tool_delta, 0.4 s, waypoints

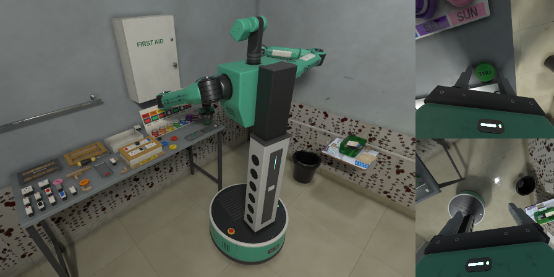R 367 530 1669, 0 100 0, 87 0 49, 110. L -32 827 1582, 1 100 -1, 96 -1 30, 59. Base. Camera 1605, -2 53 85, 100 3 0

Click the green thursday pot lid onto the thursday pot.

R500500500 L500500505500501500479 B500500500
